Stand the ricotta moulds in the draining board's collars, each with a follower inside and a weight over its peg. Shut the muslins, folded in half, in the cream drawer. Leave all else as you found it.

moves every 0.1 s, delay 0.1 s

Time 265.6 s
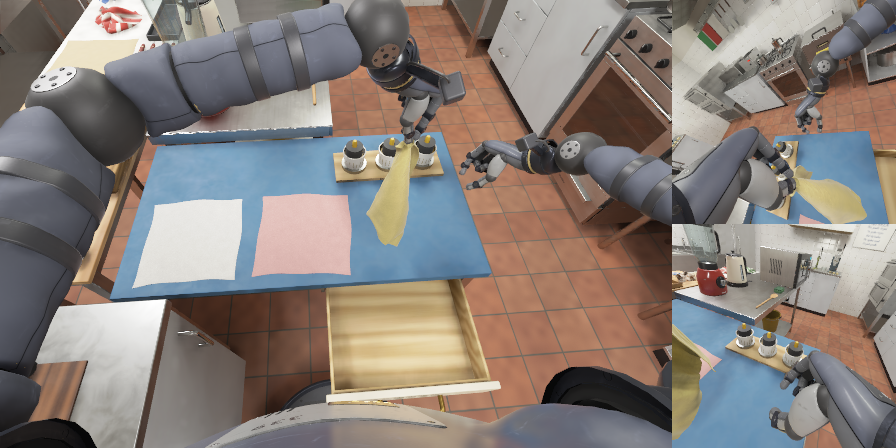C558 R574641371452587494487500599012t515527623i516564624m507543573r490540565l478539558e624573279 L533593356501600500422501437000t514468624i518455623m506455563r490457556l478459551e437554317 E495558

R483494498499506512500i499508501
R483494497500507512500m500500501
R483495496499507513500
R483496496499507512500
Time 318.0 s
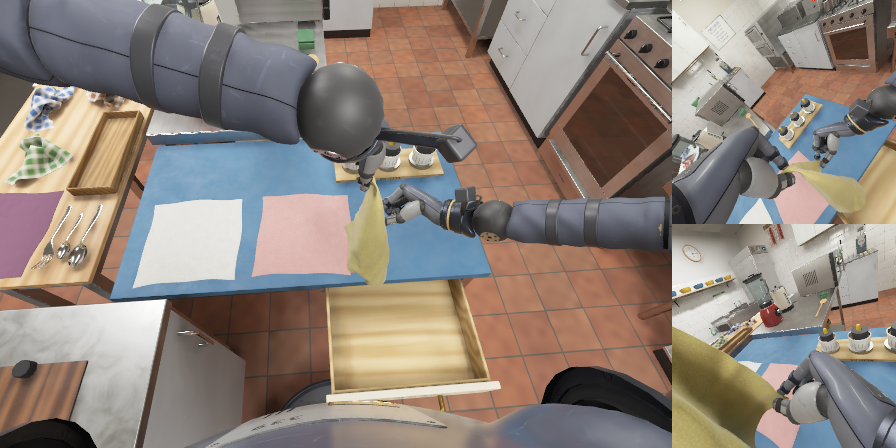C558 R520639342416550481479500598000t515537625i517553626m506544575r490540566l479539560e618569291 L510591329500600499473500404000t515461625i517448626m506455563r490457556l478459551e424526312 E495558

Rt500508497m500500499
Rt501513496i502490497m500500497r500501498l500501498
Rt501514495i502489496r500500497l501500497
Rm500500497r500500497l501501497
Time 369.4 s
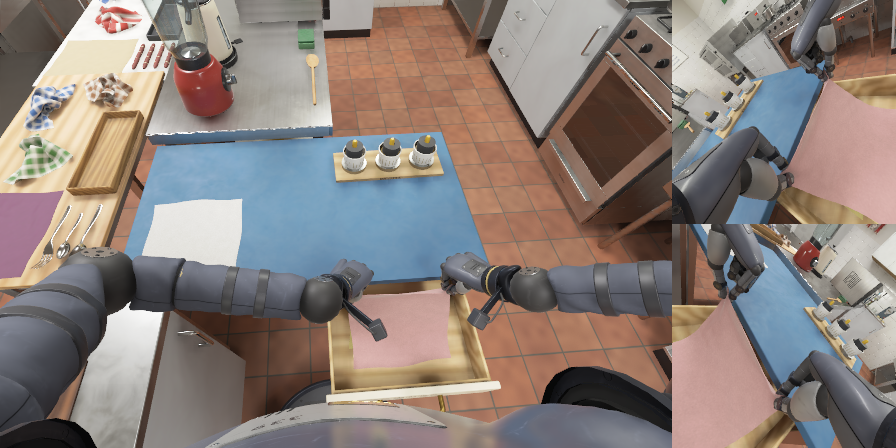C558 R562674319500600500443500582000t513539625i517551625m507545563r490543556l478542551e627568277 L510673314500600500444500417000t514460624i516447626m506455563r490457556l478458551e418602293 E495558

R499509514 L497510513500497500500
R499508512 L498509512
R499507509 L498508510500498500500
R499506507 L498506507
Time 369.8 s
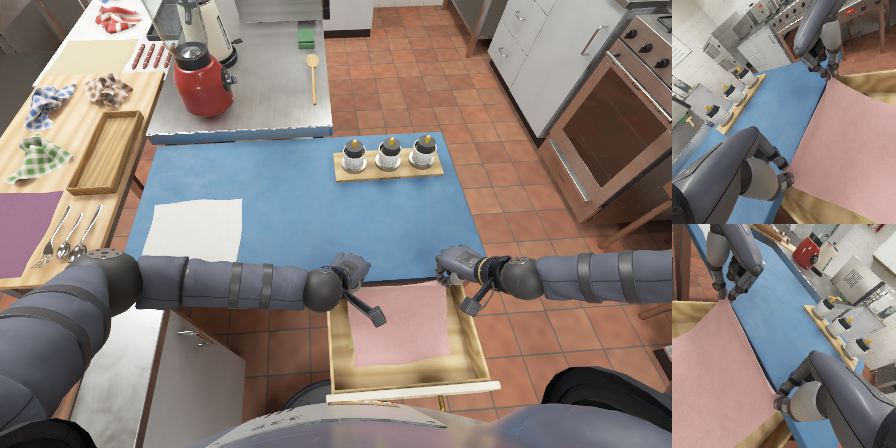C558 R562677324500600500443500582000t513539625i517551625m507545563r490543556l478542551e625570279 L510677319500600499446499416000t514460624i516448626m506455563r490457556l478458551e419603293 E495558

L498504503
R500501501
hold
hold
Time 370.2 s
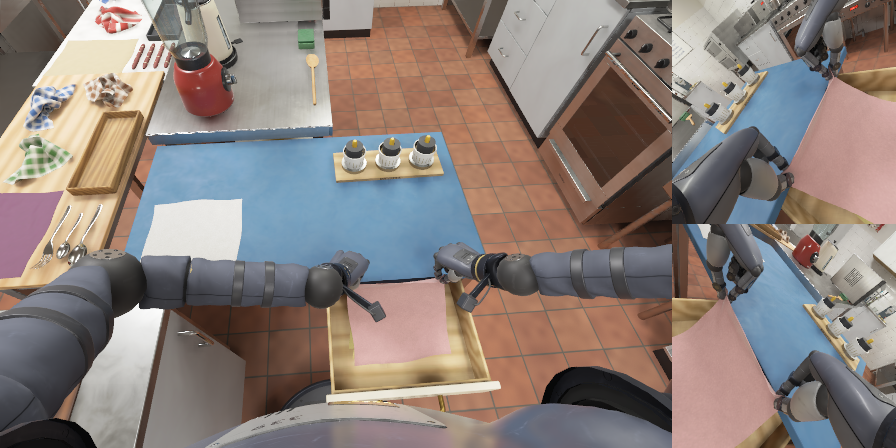C558 R562678326500600500443500582000t513539625i517551625m507545563r490543556l478542551e624571281 L509678321500600500448499415000t514460624i516448626m506455563r490457556l478458551e420603293 E495558

hold
R501504494 L500504495e500501499
R502507489 L500508490e501504497
R503510485 L501510485e501507494
R503510483 L501510483e501509492
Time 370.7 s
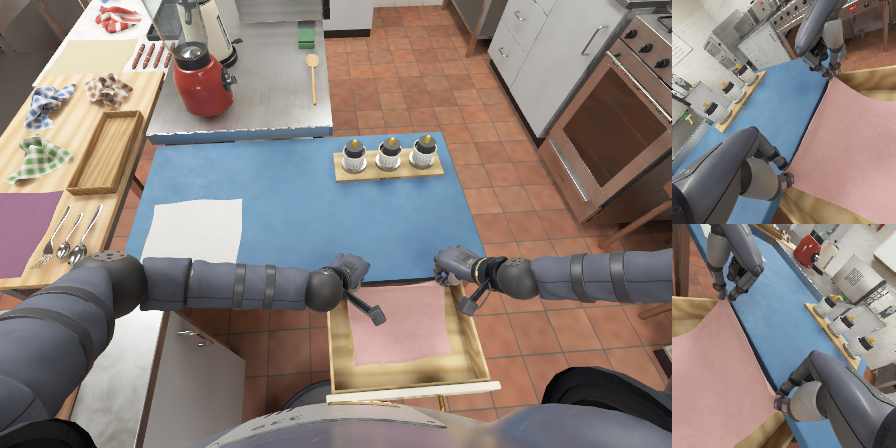C558 R562680323500600500443500582000t513539625i517551625m507545563r490543556l478542551e624572279 L510680319500600500448499415000t514460624i516448626m506455563r490457556l478458551e420604292 E495558

R503511483 L502511482e501509491
R502511484 L502511483e502509490
R503512485 L501511483e502509490
R502511485 L501511482e502509490
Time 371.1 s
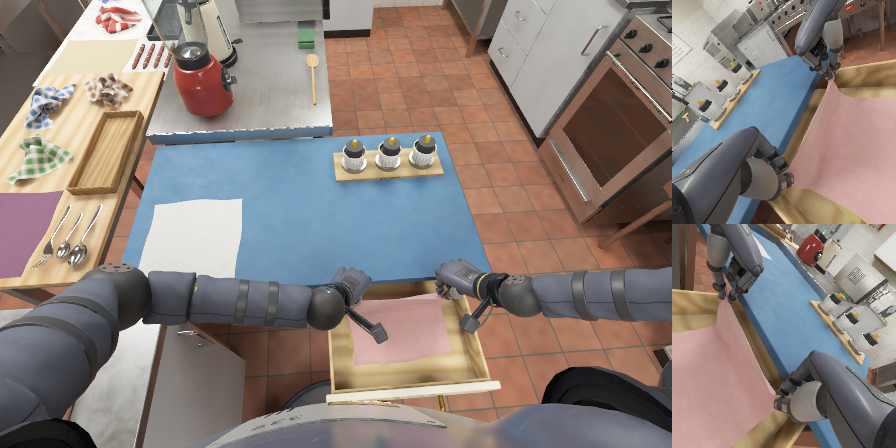C558 R563685316500600500443500582000t513539625i517551625m507545563r490543556l478542551e625577275 L511685312500600500448500415000t514460624i516448626m506455563r490457556l478458551e421609288 E495558

R502511484 L501512482e502509490
R502511485 L501512483e502509491
R502512486 L501512483e502509490
R502512486 L501512483e502508490
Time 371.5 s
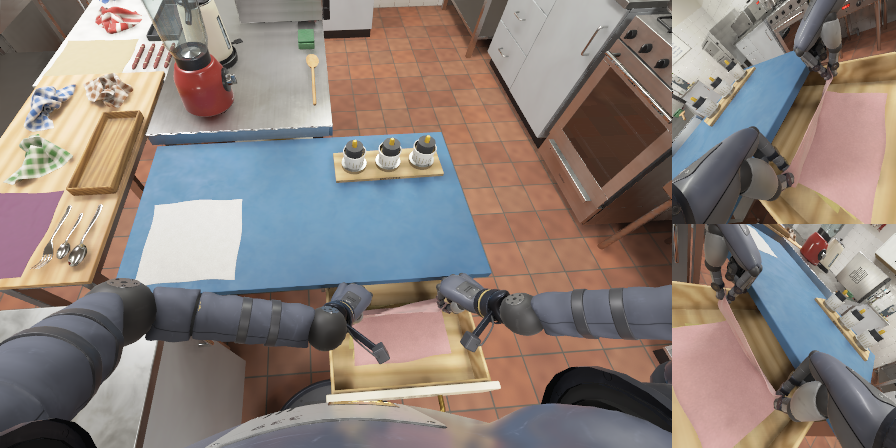C558 R563689311500600500443500582000t513539625i517551625m507545563r490543556l478542551e625579272 L511689305500600500448500415000t514460624i516447626m506455563r490457556l478458551e422611285 E495558

R502513486 L501513483e503508490
R502513487 L500513484
R502514487 L500514484
R501514488 L500514485
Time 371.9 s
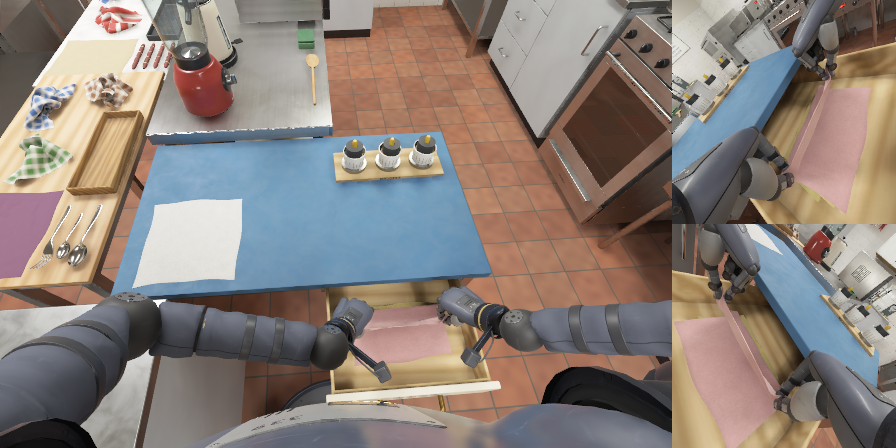C558 R564694305500600500443500582000t513539625i517551625m507545563r490543556l478542551e625583270 L512694299500600500448500415000t514460624i516447626m506455563r490457556l478458551e423615280 E495558

R501514487 L500515485
R502514488e496509498 L501515486
R502515488 L500516487
R501516489 L500516488
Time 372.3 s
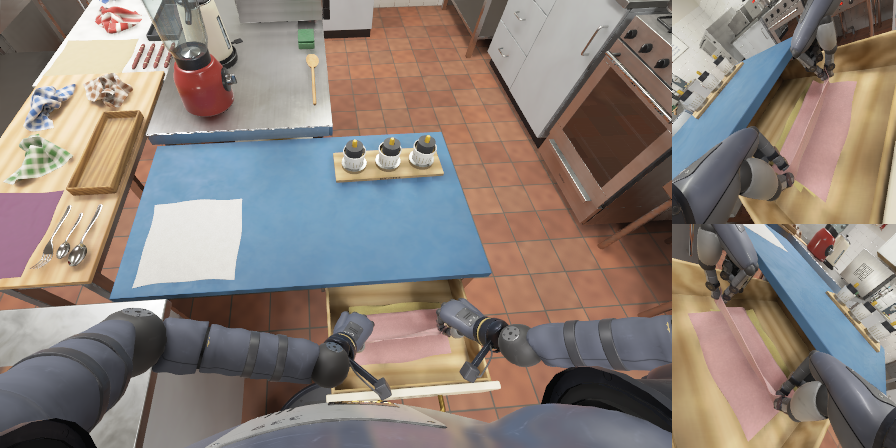C558 R564700300500600500443500582000t513539625i517551625m507545563r490543556l478542551e623587268 L512700293500600500448500415000t514460624i516447626m506455563r490457556l478458551e425618276 E495558

R501515490 L500514490
R501512491 L500513491e505503494
R501509494 L499510493e504502497
R501507496 L499508495
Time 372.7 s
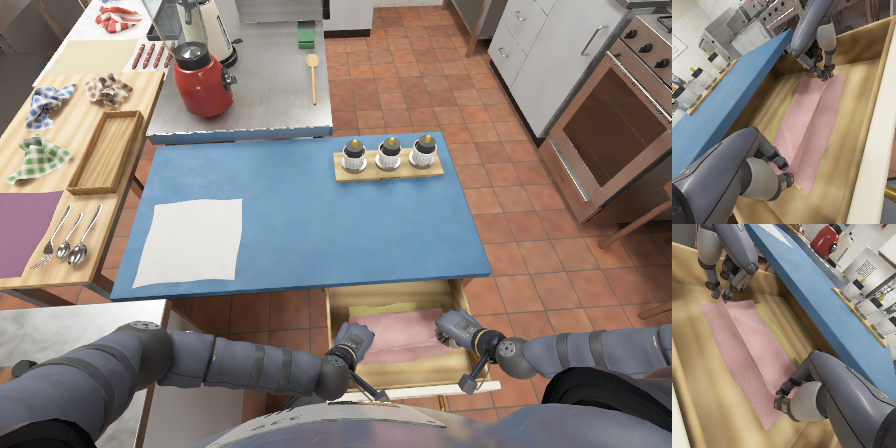C558 R565706295500600500443500582000t513539625i517551625m507545563r490543556l478542551e621591266 L513706289500600500448500415000t514460624i516447626m506455563r490457556l478458551e427621272 E495558

R501505498
L499502499
hold
hold
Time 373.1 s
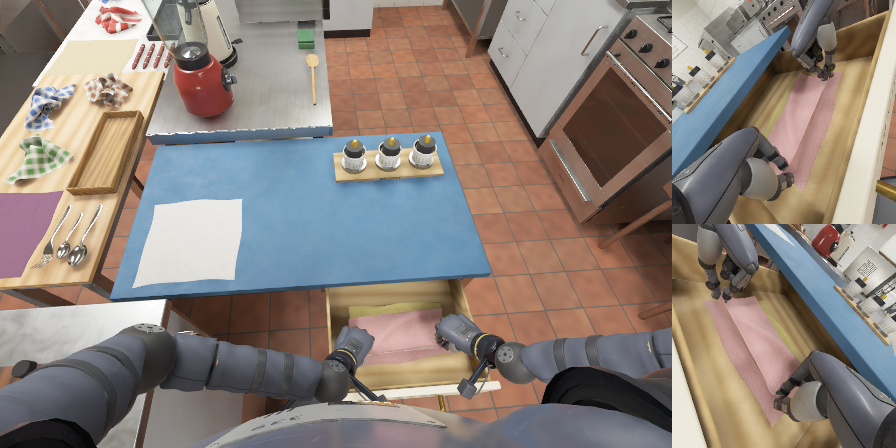C558 R565708294500600500443500582000t513539625i517551625m507545563r490543556l478542551e621592265 L513708287500600500448500415000t514460624i516447626m506455563r490457556l478458551e428621271 E495558

Rt502513496i502489496
Rt502506498i501497499m500500502r500499502l500499501 Lt501498499i501503499m500501503r500501502l500501501
Rt502491499i499512501m500499507r500499503l500499503 Lt501511500i499489500m500501506r500502505l501502506
Rt502482499i498523501m500499507r500498508l501497506 Lt501519500i499480500m500502508r500504507l501502505
Rt501481499i498526500m500500506r500499505l501498507 Lt500519500i499479499r500502507l500501503
Rt500488500i499515499m500500502 Li499487499m500500502l500500502
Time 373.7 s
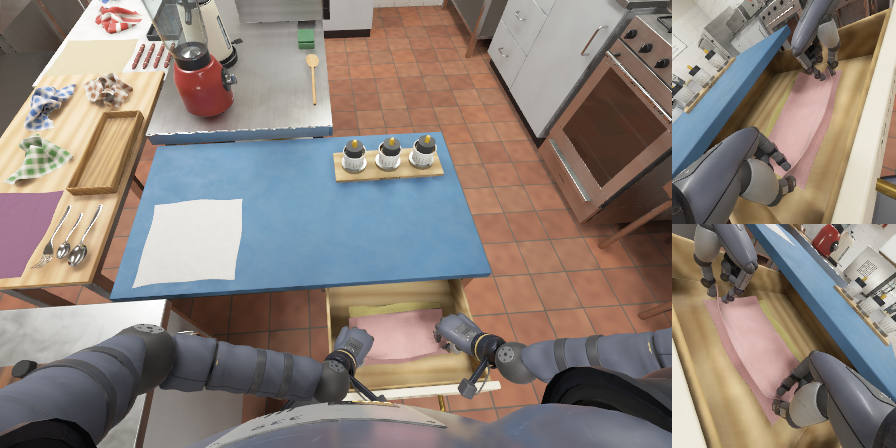C558 R565708294500600500443500583006t515531625i516561626m507544569r490541560l478540554e621592265 L512708287499600500448499415007t515470624i516438626m506457569r490459561l479461555e428621271 E495558

Ri500504499m500500502r500500502 Lt500504500m500500502r500500502
Rm500500503 Lt500501500m500499503r500500502l500500502
Ri500499500r500500502
Rr500500502 Li500501500l500500502
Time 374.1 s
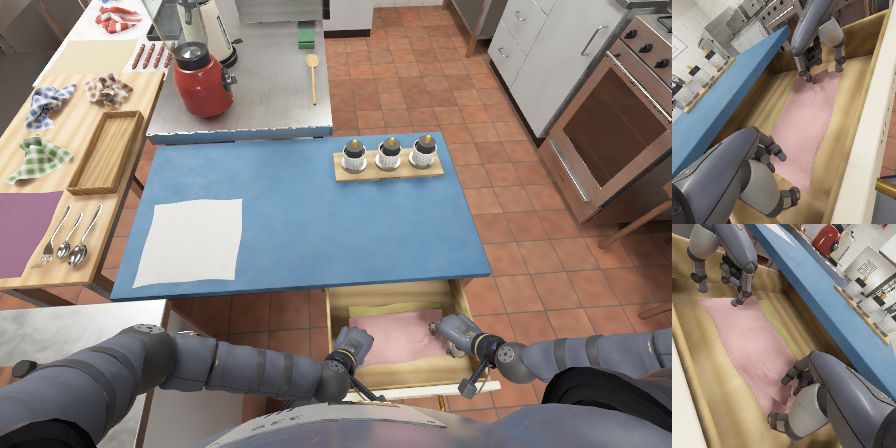C558 R565708294500600500443500582025t515519625i515575625m507544573r490541564l479539559e621592265 L512708287500600500448500415025t515481624i515425625m506457573r490460565l478461557e428621271 E495558

hold
Rr500499501 Ll501500501
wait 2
R500500498 L500495500
R500500497 L500490500
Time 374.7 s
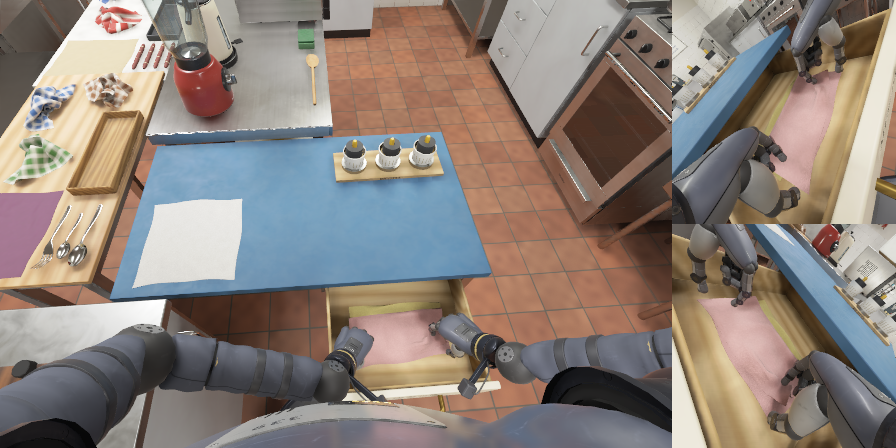C558 R565708294500600500443500582025t515519625i515575626m507544574r490540566l479539559e621592265 L513707287500600500447500415025t515481624i515426625m506456574r490460566l479461559e428621272 E495558

R501499496 L500486500
R501499495 L500483500
R502500493 L499481501
R502500493 L499480502e493494508
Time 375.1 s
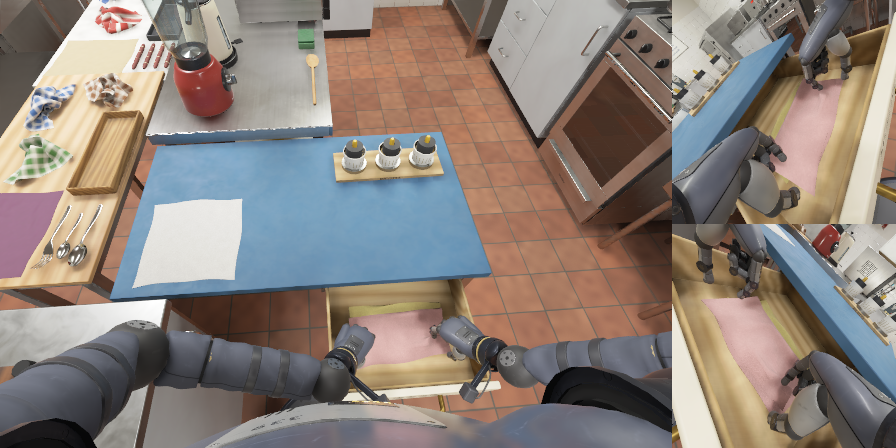C558 R565708292500600500443500582025t515519625i515575626m507544574r490540566l479539559e621592264 L513701287500600500448500415025t515481624i515426625m506456574r490460566l479461559e426620273 E495558

R502500493 L499479504500499500500e494493509
R502500493 L498480506e494493508
R502500494 L497481508500499500500e493494508
R502500494 L497483508500499500500e494494507
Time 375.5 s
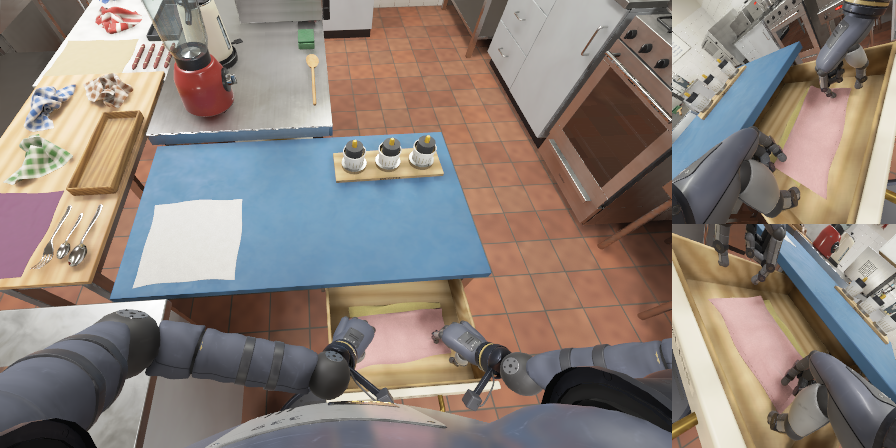C558 R566708289500600500443500582025t515519625i515575626m507544574r490540566l479539559e622592263 L512692290500600500449500414025t515481624i515426625m506456574r490460566l479461559e422617277 E495558

R502499495 L498485508500499500500e495495506
R501499496 L498487508500499500500e496495506
R500497497 L498490507500499500500
R500495498 L498491507
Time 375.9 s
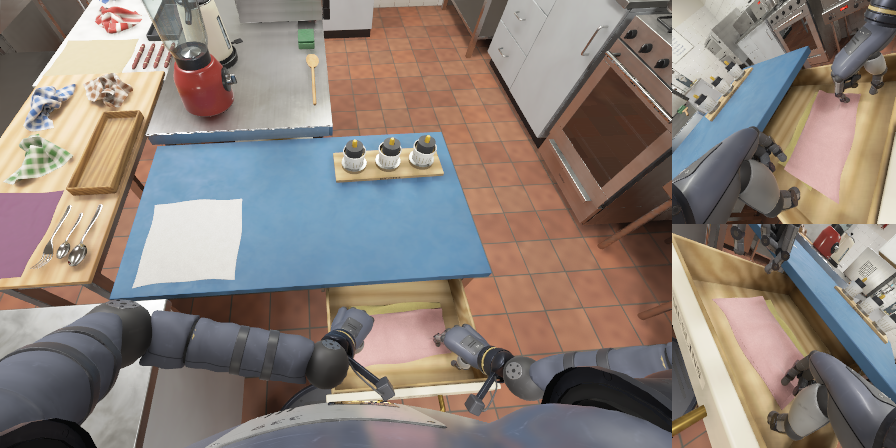C558 R567708287500600500443500582025t515519625i515575626m507544574r490540566l479539559e622591262 L511687293500600500450500414025t515481624i515426625m506456574r490460566l479461559e421615279 E495558

R500492500 L498493506500499500500
R499490501 L498494505
R500493501
R500497500
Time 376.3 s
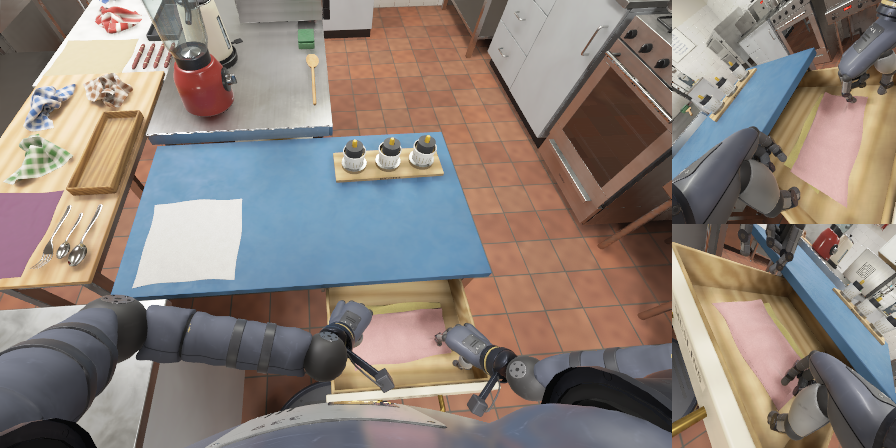C558 R567704287500600500443500582025t515519625i515575626m507544574r490540566l479539559e624589262 L510684295500600500451500413025t515481624i515426625m506456574r490460566l479461559e420614280 E495558

hold
hold
R499495501 L498496502
R499488502 L496491505
R498482504 L493487509500499500500
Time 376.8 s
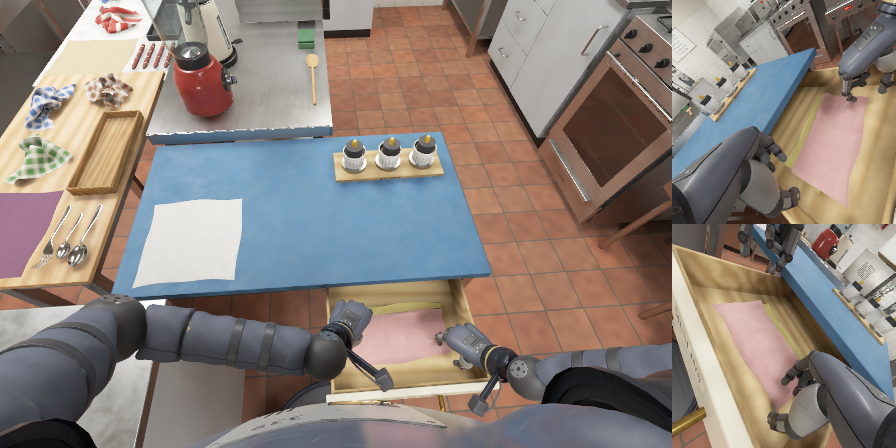C558 R567703287500600500443500582025t515519625i515575626m507544574r490540566l479539559e624588262 L510683295500600500451500413025t515481624i515426625m506456574r490460566l479461559e419614280 E495558

R497478506 L490485511
R494473508 L487481514500499500500e487487509
R492470511 L485479515500498500500e485485510
R489470515 L481480516
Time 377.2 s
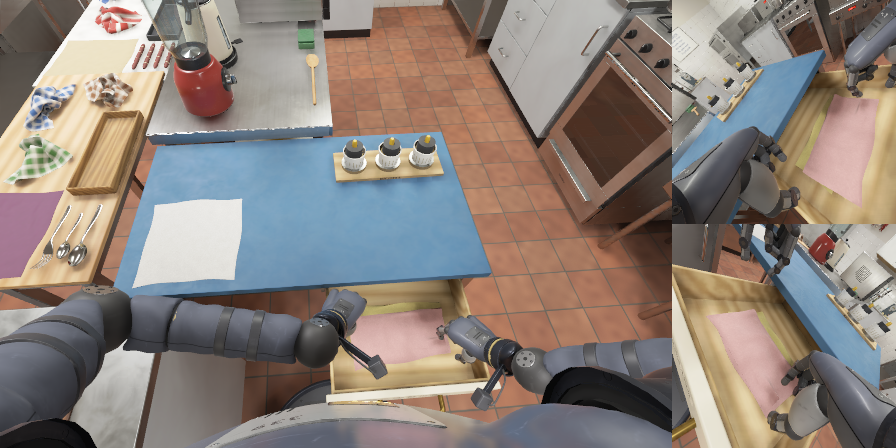C558 R565694290500600500443500582025t515519625i515575626m507544574r490540566l479539559e627582262 L506677300500600500452500412025t515481624i515426625m506456574r490460566l479461559e415610283 E495558

R487472517499499500500 L477483517500498500500
R484473519499499501500 L474485517500498500500
R482475520499499501500 L473488515500498500500
R481478521499498501500e497493516 L472490514500498500500e476482500
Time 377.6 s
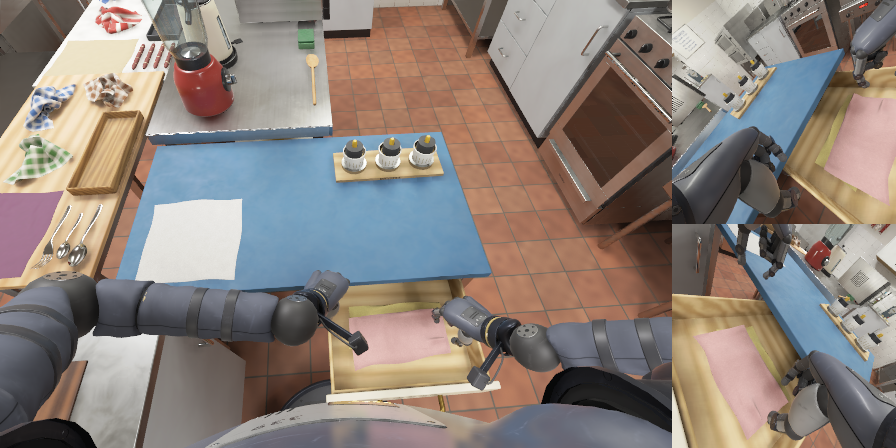C558 R560682297499600499443500582025t515519625i515575626m507544574r490540566l479539559e629576265 L497669307500600500454500411025t515481624i515426625m506456574r490460566l479461559e406603285 E495558

R479481522499498502500e495495519 L471491513499498500500
R476484522 L469492514499497501500
R474488520499499501500 L469493512499497501500
R472490519499499501500 L469494511
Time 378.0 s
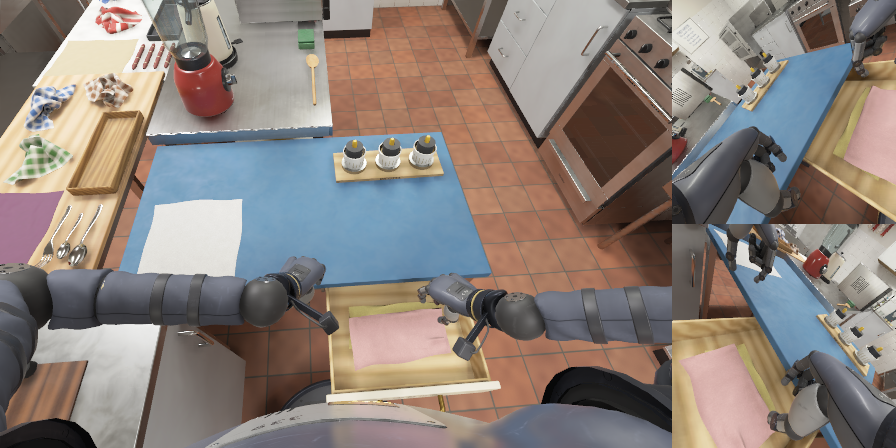C558 R551674306497600498441500581025t515519625i515575626m507544574r490540566l479539559e627574272 L484665313500600499457499409025t515481624i515426625m506456574r490460566l479461559e395596284 E495558

R470492518498499501500 L469494510499498500500
R469493517498499501500 L468495510499497500500
R468494516498498501500e481505527 L468496509e479482490
R468494515e480505528 L468497509499498500500e480481490
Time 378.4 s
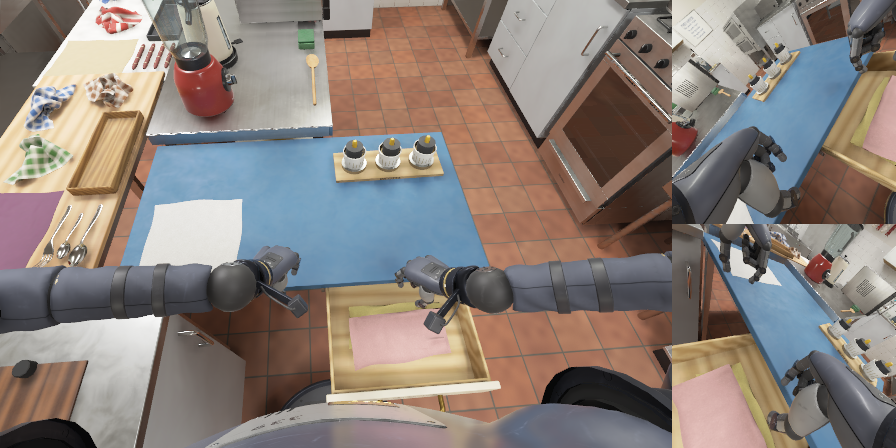C558 R539670314496600495440501580025t515519625i515575626m507544574r490540566l479539559e621577283 L471663318499600498461498408025t515481624i515426625m506456574r490460566l479461559e386589280 E495558

R468495514499499501500 L467497508499497501500e482483489
R467496513498499501500 L467498507499497501500e483484487
R466496513498499501500 L467499507e484485486
R466496511498499500500 L467500506499498500500e485486486
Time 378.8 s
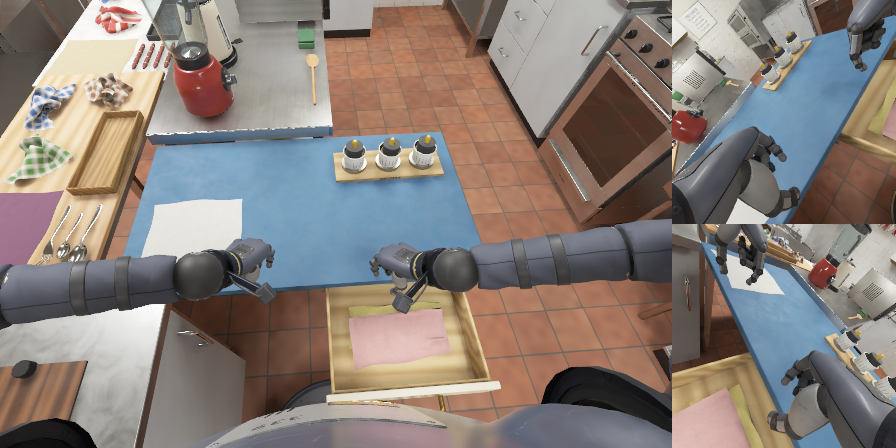C558 R525668320495600493438503578025t515519625i515575626m507544574r490540566l479539559e612579294 L457661321499600497464497407025t515481624i515426625m506456574r490460566l479461559e378582275 E495558

R466497511498500500500 L467500506499497500500e486486486
R466498510498500501500 L467500506e488486486
R466498509498499501500 L467501505500498501500e489487486
R466499508498499501500 L466502505499497501500
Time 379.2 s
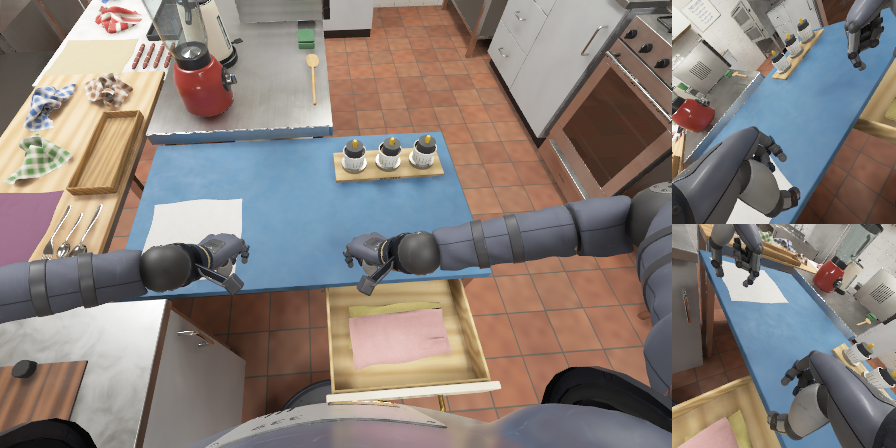C558 R510667324494599489437505578025t515519625i515575626m507544574r490540566l479539559e600581304 L443661324499600496467495406025t515481624i515426625m506456574r490460566l479461559e372576269 E495558

R465500507 L467502504
R465501507499499501500 L466502504499498500500
R464500506498499501500 L467502504499498500500
R464501505e467503513 L467502504499497500500
